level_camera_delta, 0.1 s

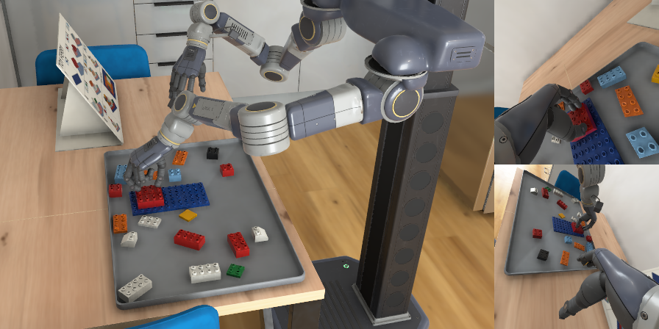R -134 766 1547, 0 100 0, -36 0 -93, 96, tips 15 -12 123, 21 106 124, 4 106 125, -13 107 122, -28 104 102. L -230 856 1237, 0 100 0, 97 0 26, 33, tips 15 -23 125, 23 -70 125, 6 -72 125, -10 -40 66, -21 -39 60. Base. Camera 907, 1 54 84, 100 -2 0

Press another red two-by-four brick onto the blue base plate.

R501500500500500500500 L501515500500500500499t500500500i500500500m500500500r500501500l500499500 B500500500
